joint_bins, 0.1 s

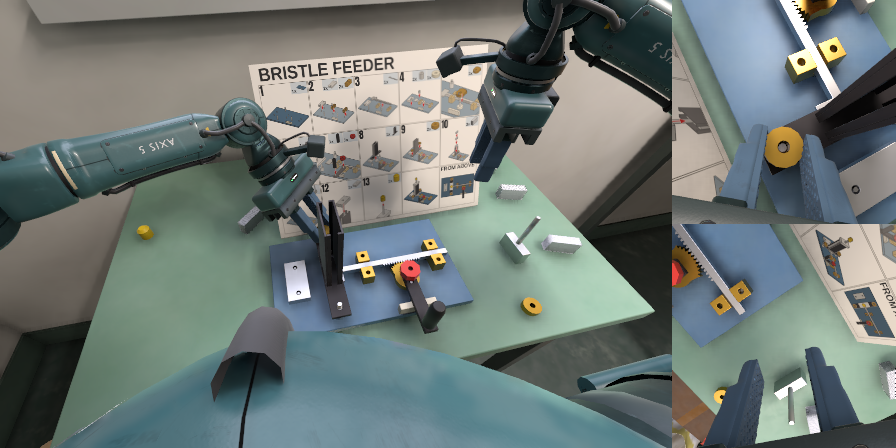R joints 81 65 -64 114 -86 108 -21, 400 -301 981, 0 0 -100, 94 -34 0, 32. L joints 81 17 -91 81 -65 70 -70, 424 -58 863, -35 -46 -82, -80 60 0, 25. Torso joints 334. Base. Head -12 50. Camera 105 -16 1257, 63 -13 -77, -21 -98 0

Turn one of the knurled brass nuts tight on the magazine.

128 128 128 128 128 128 128 75 128 127 128 126 129 131 124 94 128 128 128 128 128 128
